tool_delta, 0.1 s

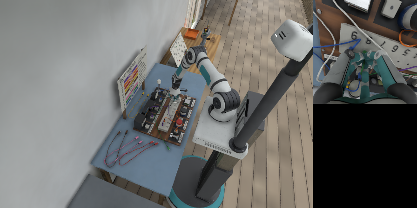R 213 1316 1210, 0 100 0, -84 0 -54, 3, tips 0 -10 143, 8 -3 143, 5 7 144, -5 8 144, -9 -5 144. Base. Camera 2196, 3 76 65, 100 -4 0

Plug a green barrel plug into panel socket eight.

R500500498500500500527t500486504i515495504m509513503r490511503l486498503 B500500500
